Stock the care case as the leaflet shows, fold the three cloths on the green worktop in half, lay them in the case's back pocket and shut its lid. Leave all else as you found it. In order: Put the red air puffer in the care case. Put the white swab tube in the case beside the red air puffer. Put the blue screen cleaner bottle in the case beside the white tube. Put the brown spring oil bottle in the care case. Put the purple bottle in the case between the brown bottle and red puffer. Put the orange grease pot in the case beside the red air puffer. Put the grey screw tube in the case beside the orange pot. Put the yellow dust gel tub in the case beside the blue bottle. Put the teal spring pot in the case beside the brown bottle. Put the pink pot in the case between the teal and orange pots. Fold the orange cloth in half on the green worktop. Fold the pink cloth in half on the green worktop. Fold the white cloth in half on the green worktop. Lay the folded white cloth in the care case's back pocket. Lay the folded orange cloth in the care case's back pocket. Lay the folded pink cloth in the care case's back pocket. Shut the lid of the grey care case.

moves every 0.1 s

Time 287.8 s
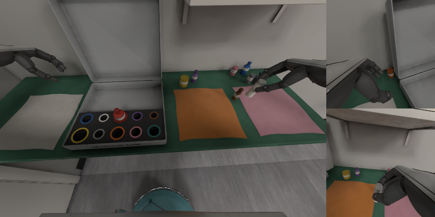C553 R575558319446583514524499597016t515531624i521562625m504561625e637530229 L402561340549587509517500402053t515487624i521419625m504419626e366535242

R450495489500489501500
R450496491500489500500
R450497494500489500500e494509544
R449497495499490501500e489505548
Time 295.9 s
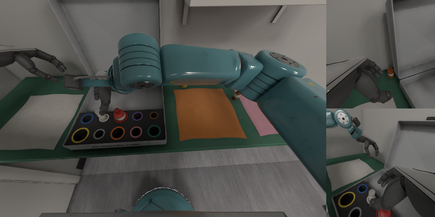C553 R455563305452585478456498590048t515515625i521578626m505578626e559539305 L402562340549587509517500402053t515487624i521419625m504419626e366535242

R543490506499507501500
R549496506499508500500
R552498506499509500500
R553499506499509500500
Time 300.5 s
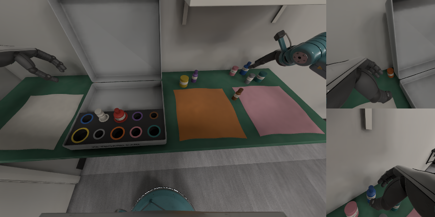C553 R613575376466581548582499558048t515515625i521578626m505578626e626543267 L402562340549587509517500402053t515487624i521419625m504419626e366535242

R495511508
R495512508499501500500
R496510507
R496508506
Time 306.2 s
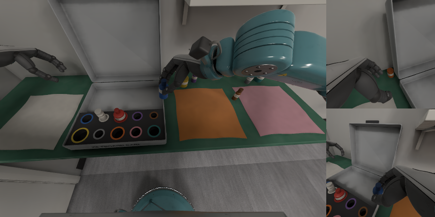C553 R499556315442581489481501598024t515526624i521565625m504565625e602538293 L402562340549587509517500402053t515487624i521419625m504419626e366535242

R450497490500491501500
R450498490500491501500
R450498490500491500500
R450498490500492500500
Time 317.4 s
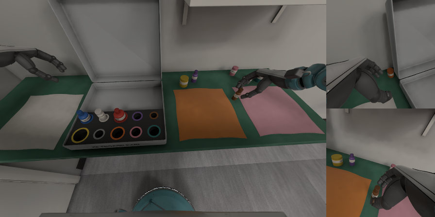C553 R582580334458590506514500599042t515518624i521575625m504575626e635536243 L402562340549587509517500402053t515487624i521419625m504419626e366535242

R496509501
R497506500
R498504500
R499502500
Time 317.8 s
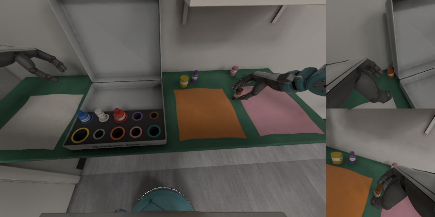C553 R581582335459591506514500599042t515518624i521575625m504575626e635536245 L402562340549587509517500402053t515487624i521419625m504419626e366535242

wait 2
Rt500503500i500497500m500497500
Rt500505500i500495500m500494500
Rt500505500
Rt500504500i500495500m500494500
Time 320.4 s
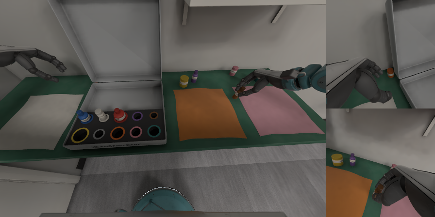C553 R580579335458591506514500599013t515530624i521558625m504558625e635536245 L402562340549587509517500402053t515487624i521419625m504419626e366535242

R492481497500497500500
R486481495500496500500m501496499
R476485493500493500500e499495508
R467490490500491500500e497495512
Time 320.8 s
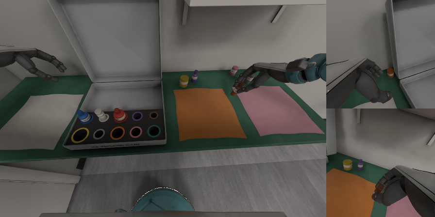C553 R572571332458591503506499600013t515530624i521558625m504558626e635534246 L402562340549587509517500402053t515487624i521419625m504419626e366535242

R461493488499489500500t500510498m500495498e496496516
R457495486499487501500i499495498e495497518
R454495485500486501500i499494498
R452494484500487500500t500511497m500494497
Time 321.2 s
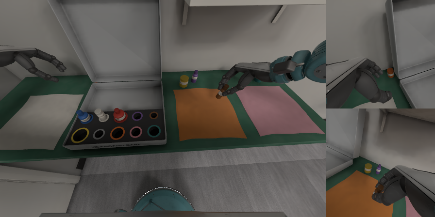C553 R554569325458591494487500599013t515530625i521558625m504558626e633533254 L402562340549587509517500402053t515487624i521419625m504419626e366535242

R452494485500487500500
R452495485500486500500
R452495485500486501500e482494532
R452495485500487501500e481494532
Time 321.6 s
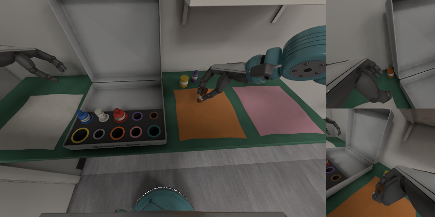C553 R533567318460591486467500594013t515530625i521559625m504558625e627531267 L402562340549587509517500402053t515487624i521419625m504419626e366535242

R452496486500488501500e476494534
R453497487500488500500e474494534
R456497488500489500500
R459498489500490500500
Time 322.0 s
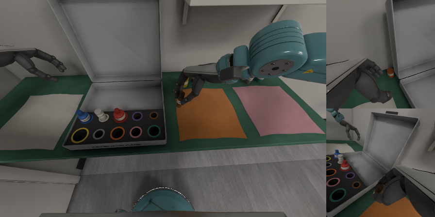C553 R513565312464591479452500587013t515530625i521559625m504558625e615528282 L402562340549587509517500402053t515487624i521419625m504419626e366535242

R463498491500491501500
R466499492500492501500
R469500493500494501500
R473501493500494500500
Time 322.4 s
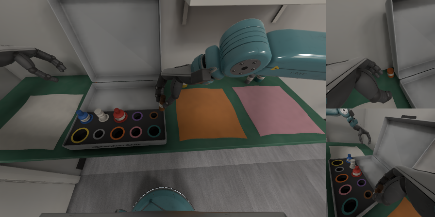C553 R499565308466591475442500582013t515530625i521559625m504558625e604528291 L402562340549587509517500402053t515487624i521419625m504419626e366535242

R479504495500495500500e482498511
R484509497500497500500
R491511498501498501500
R496512499
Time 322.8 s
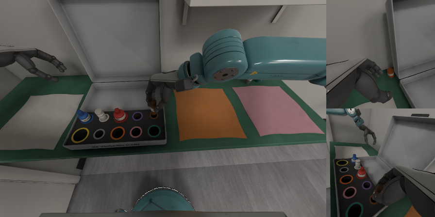C553 R493569307467591474438500579013t515530625i521559625m504558625e598529295 L402562340549587509517500402053t515487624i521419625m504419626e366535242

R499509500
R499506500
R500503500
Rt499511497
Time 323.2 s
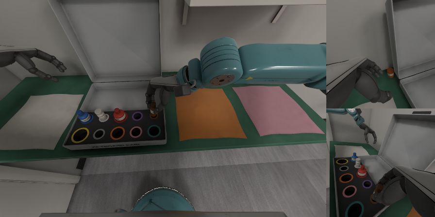C553 R493571307466591474438499579013t515530625i521559625m504558625e597531296 L402562340549587509517500402053t515487624i521419625m504419626e366535242

hold
hold
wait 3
R501500500
hold
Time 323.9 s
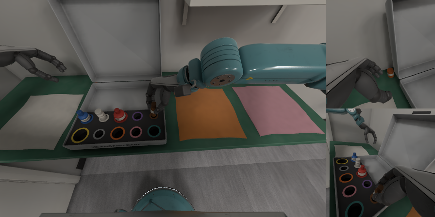C553 R493571307466591474438499579013t515530625i521558625m504558625e598531295 L402562340549587509517500402053t515487624i521419625m504419626e366535242

hold
hold
R499500500501500497500
R496501500503500492500
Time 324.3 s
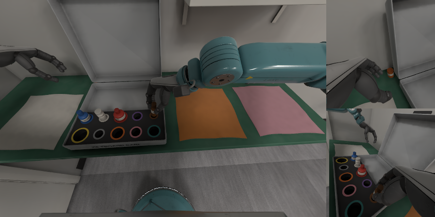C553 R493571307469592475438500579013t515530625i521558625m504558625e597530296 L402562340549587509517500402053t515487624i521419625m504419626e366535242

R495502500503500492500
R498503500
R500503500
R500503500
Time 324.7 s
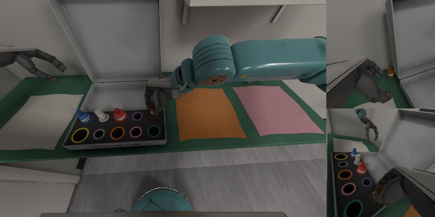C553 R492573307474594477438502579013t515530625i521558625m504558625e593528297 L402562340549587509517500402053t515487624i521419625m504419626e366535242

R500503500
R500503500
R500503500
R500504499
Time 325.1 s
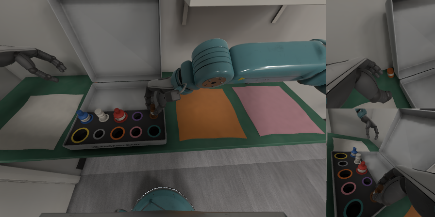C553 R492574307474594477438502579013t515530625i521558625m504558625e593529298 L402562340549587509517500402053t515487624i521419625m504419626e366535242

R500505499
R500506500
R500506500
R500506500500500499500
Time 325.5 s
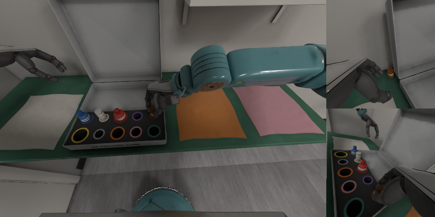C553 R492577307474594477438502579013t515530625i521558625m504558625e593531298 L402562340549587509517500402053t515487624i521419625m504419626e366535242

R500505500
Rt499510497i500495499m501493497
R500501500
R500502500
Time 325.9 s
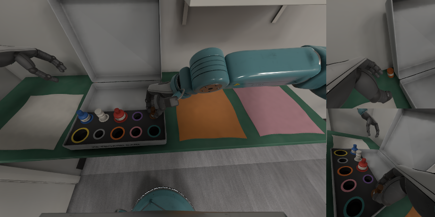C553 R492578307475594477438503579013t514530624i521558625m504558625e593531298 L402562340549587509517500402053t515487624i521419625m504419626e366535242

hold
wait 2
Rt500506498i500498499m500497498
Rt501500500i500500501m500499500
Rt500499500i500501500m500501500
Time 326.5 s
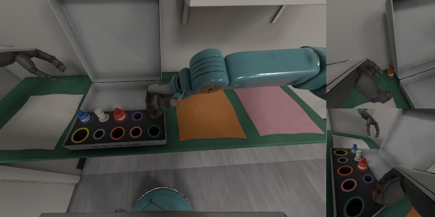C553 R492578307475594477438503579014t514529624i521559626m504558625e593532298 L402562340549587509517500402053t515487624i521419625m504419626e366535242

Rt500498500i500502500m500502500
Rt500498500m500502500
Rt500498500i500503500m500503500
Rt500493500i500510500m500510500
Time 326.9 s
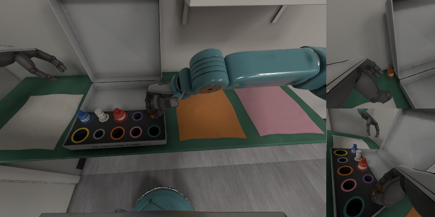C553 R492578307475594477438503579019t515527625i521561626m504561626e593532298 L402562340549587509517500402053t515487624i521419625m504419626e366535242

Rt500489500i500514500m500515500
Rt500492500
Rt501497500
hold
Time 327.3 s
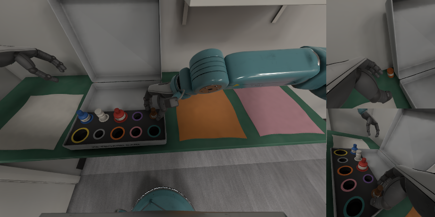C553 R492578307475594477438503579042t515518625i522575626m504575626e593532298 L402562340549587509517500402053t515487624i521419625m504419626e366535242

hold
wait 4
R501497501t500497500i500503500m500502500
R502493502
R503488503t500498500
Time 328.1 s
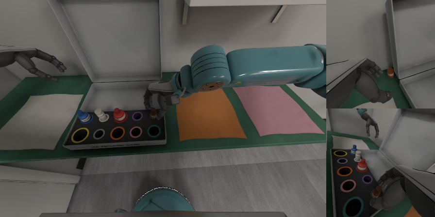C553 R493576308475594477438503579046t515516625i522577626m504577626e593531298 L402562340549587509517500402053t515487624i521419625m504419626e366535242

R505484504
R509480507500501501500
R513478510500503501500
R519483514500507502500e517490489
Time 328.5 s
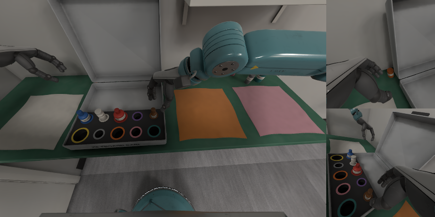C553 R497568311473594478441502581047t515516625i522578626m504578626e597527296 L402562340549587509517500402053t515487624i521419625m504419626e366535242

R525490517499511503500
R530496518499513504500
R532501519499514504500
R533503519500515504500
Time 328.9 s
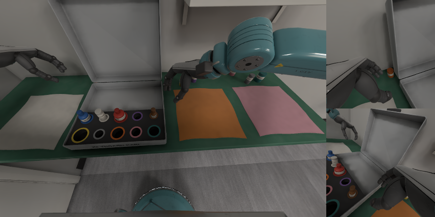C553 R510566320464592483458500591047t515516625i522578626m504578626e607527289 L402562340549587509517500402053t515487624i521419625m504419626e366535242

R533504519500515504500
R533504520499515504500
R533503520499515504500
R533503520499515504500
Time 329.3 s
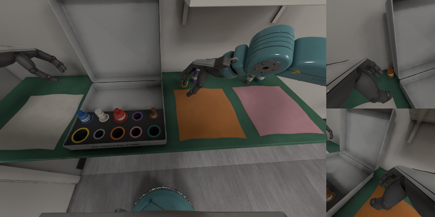C553 R524568329455589492480499598047t515516625i522578626m504578626e617531280 L402562340549587509517500402053t515487624i521419625m504419626e366535242

R533503520499515504500
R533504521500516504500
R532504522500515504500e512503485
R530504523500514503500e508500489
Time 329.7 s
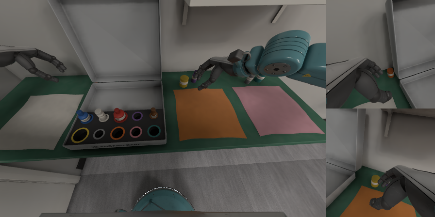C553 R537569338449586502502499600047t515516625i522578626m504578626e623533273 L402562340549587509517500402053t515487624i521419625m504419626e366534242

R528504525499514502500
R525504527500513502500
R521505529500511501500
R516505528500509500500
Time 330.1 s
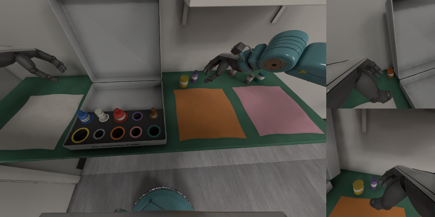C553 R548571351448585510520500598047t515516625i522578626m504578626e623534272 L402562340549587509517500402053t515487624i521419625m504419626e366535242

R510505526500507500500
R502504523501505500500
R495504520
R492504516500501499500
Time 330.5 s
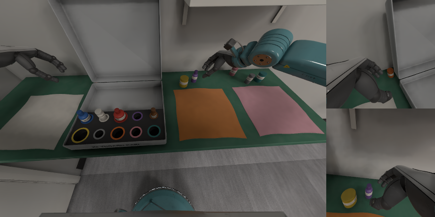C553 R548573360448585514525500597047t515516625i522578626m504578626e620535277 L402562340549587509517500402053t515487624i521419625m504419626e366535242

R492503511
R494502507
R496502505
R498501503
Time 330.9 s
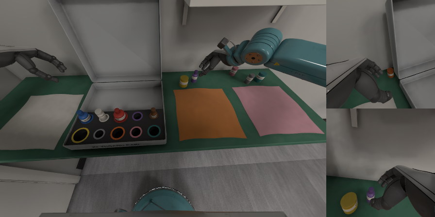C553 R545574363449585513526500597047t515516625i522578626m504578626e616536281 L402562340549587509517500402053t515487624i521419625m504419626e366535242

hold
hold
R499501500
R498504501
R496507501
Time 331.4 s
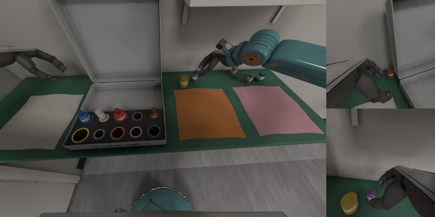C553 R545575364449585514526500597047t515516625i522578626m504578626e616536282 L402562340549587509517500402053t515487624i521419625m504419626e366535242

R494510502
R492512502
R492512502
R493510502
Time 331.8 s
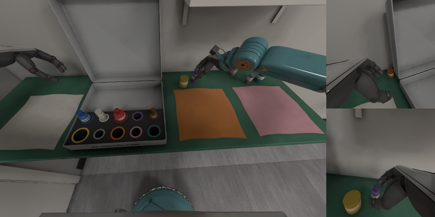C553 R541580364449585513526500597047t515516625i522578626m504578626e614538283 L402562340549587509517500402053t515487624i521419625m504419626e366535242

R495508502
R497506501
R498504500
R499502500
